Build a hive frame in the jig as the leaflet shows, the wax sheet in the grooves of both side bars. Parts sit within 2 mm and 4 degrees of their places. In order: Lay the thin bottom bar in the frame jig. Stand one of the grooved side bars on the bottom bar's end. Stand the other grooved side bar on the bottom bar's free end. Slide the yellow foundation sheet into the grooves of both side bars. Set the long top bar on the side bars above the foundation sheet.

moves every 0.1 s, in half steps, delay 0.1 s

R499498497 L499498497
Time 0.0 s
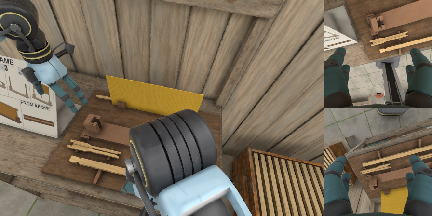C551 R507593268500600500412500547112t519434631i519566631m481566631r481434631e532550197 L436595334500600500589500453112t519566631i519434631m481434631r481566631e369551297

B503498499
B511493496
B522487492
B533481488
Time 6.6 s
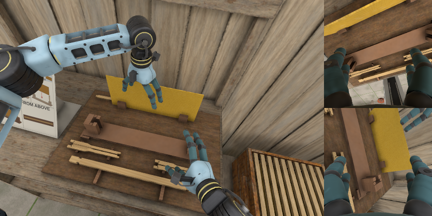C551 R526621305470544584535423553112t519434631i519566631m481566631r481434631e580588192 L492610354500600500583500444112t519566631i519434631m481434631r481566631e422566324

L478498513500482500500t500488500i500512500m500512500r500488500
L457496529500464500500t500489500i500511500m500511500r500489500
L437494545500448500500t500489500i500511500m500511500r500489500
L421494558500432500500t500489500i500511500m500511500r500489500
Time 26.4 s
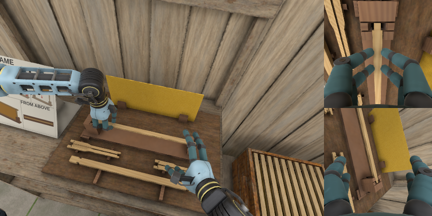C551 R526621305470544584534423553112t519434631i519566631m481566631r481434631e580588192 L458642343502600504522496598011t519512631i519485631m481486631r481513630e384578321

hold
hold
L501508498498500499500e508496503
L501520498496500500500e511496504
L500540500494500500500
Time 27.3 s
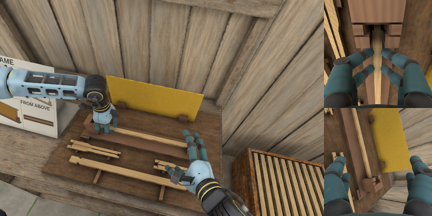C551 R526621305470544584534423553112t519434631i519566631m481566631r481434631e580588192 L459652343502600500522500598011t519512631i519485631m481486631r481513630e386579322

L499532497
L499518497
hold
hold
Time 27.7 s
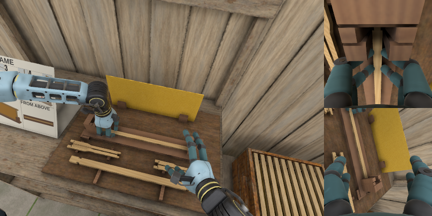C551 R526621305470544584534422553112t519434631i519566631m481566631r481434631e580588192 L459657343502600500522499598011t519513631i519486631m481486631r481513630e387581322

hold
hold
Rt500512500i500488500m500488500r500512500 L498498499t500496499i500506498m500506498r500493498
L498496499t500501500i500501500m500499500r500499500
Rt500511500i500489500m500489500r500511500 Lt500502500i500498500m500498500r500502500
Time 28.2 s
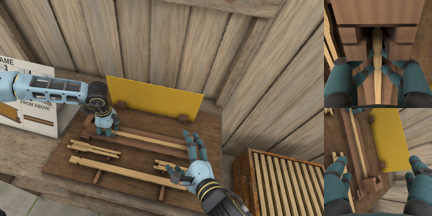C551 R526621305470544584535423553099t519443632i519558632m481558632r481442632e580588192 L459657343502600500522499598012t519513631i519485631m481485631r481514631e387581322

Rt500507501i500487502m500487502r500513502 L499496497t500504500i500496500m500496500r500504500
Rt500501500i500498500m500498500r500502500 Lt500511500i500489500m500490500r500511500
Rt500511501i500484501m500484501r500516501 Lt500512500i500488500m500490500r500511500
Rt500498499i500503499m500503499r500497499 Lt500509500i500493500
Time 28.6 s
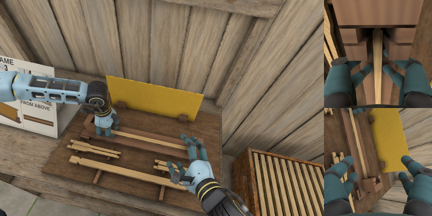C551 R526621305470544584534422553084t519449632i519549632m481549632r481451632e580588192 L458657343502600500522499598029t519523631i519477631m481478631r481522631e386581322

Rt500510500i500486500m500486500r500514500 Lr500504500
Rt500494499i500508499m500508499r500492499 Lm500499500
Ri500507499m500507499r500493499
hold
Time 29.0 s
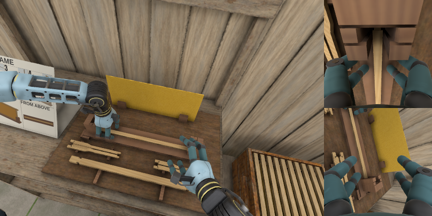C551 R526621305470544584534423553082t519450632i519548632m481548632r481452632e580588192 L459657343502600500522499598036t519526631i519474631m481474631r481526631e386581322

R498498495
Ri500502499m500502499r500498499
R499498497
hold
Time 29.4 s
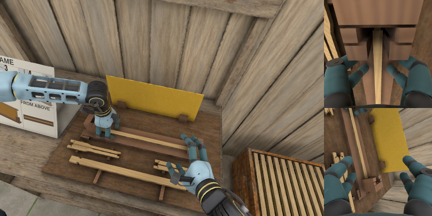C551 R526621305470544584534423553090t519447631i519553631m481553631r481447631e580588192 L459657343502600500522499598036t519526631i519474631m481474631r481526631e386581322

hold
hold
R501502498494500498500t500511500i500488500m500488500r500512500 L501488498t500502500i500498500m500498500r500502500
R501506496485500494500 L501476498
R503510497472502490500t500511500i500488500m500488500r500512500 L500452496502500501500r500502500
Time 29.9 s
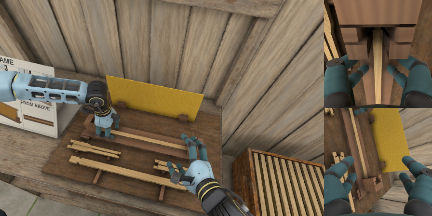C551 R526621305470546584534423554081t519452631i519549631m481549631r481451631e580588192 L459656343502600500522499598038t519527631i519473631m481473631r481526631e386581322

R505514498461502484500t500511500i500488500m500488500r500512500 L497428490504500500500
R508518496452502480500t500512500i500488500m500488500r500512500 L492406482508498501500
R508522496446502478500t500512500i500488500m500488500r500512500 L484394475513498500500
R508522496443502477500t500505500i500496500m500496500r500504500 L471390462517498500500
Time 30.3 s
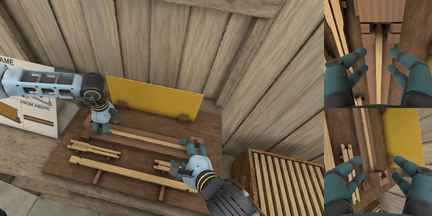C551 R528625305477568570528436571049t519468631i519533631m481533631r481467631e579581200 L458642341502600504521495598040t519528631i519472631m481472631r481528631e383578320

R510522497442502479500t500509498i500486497m500486497r500514497e478450583 L462390452520498499500e446482467
R510522497442502479500t500505500i500495500m500495500r500505500 L454396445522500498500e445486463
R510524497442502479500t500502500i500497500m500497500r500503500 L451404442520500497500
R509530499442502479500t500513497i500482495m500482495r500518495 L459424449518500498500
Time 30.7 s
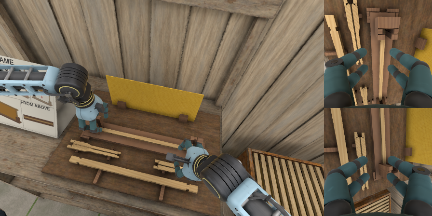C551 R530629304487589545522459588035t519474631i519525631m481525631r481475631e575574213 L451625334504599516521483596040t519528631i519472631m481472631r481528631e374575314

R508538503442502479500t500501500i500500501m500500501r500500501 L468444459513500499500
R509550505443502481500i500502501m500502501r500498501 L482468474
R507558509448502485500
R506552507457502490500t500497501
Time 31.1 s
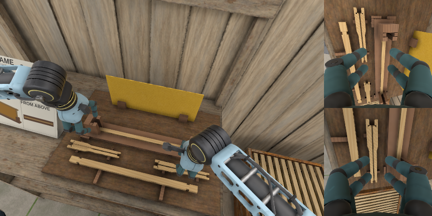C551 R531636304496598518520483596029t519477631i519522631m481522631r481478631e570572225 L448618329505597522520477595040t519528631i519472631m481472631r481528631e370576311

R504542506469502493500
R504524501t500499500
R501512498492500497500
hold
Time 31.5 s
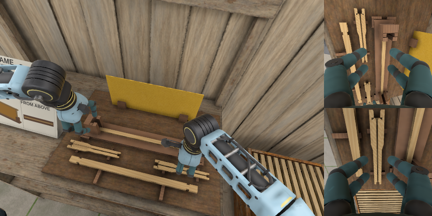C551 R532642305500600500521500598034t519475631i519525631m481525631r481475631e563575236 L447618329505597522520478595040t519528631i519472631m481472631r481528631e370576311

hold
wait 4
R503498497
hold
hold
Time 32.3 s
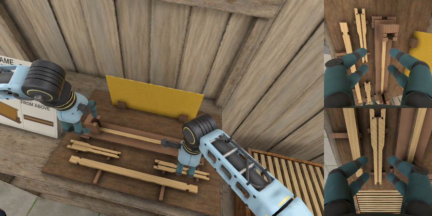C551 R532642305500600500521500598034t519475631i519525631m481525631r481475631e563575236 L447618329505598522520478595040t519528631i519472631m481472631r481528631e370576311

hold
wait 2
R502500494500502500500 L503498497 B500500502
R505500491 L508498496500502500500 B500500504
R510500489500504500500 L513498499 B500500507
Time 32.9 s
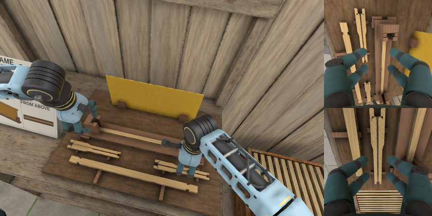C551 R532642305500600500521500598034t519475631i519525631m481525631r481475631e563575236 L447618329504598522520478595040t519528631i519472631m481472631r481528631e369576311

R514498484500504500500 L518498498500504500500 B500500509
R518498481500506500500 L522498498500506500500 B500500511
R521498478500506500500e514494480 L527498497500508500500 B501500513
R524500475500508500500e515492478 L531500497500508500500 B501500515
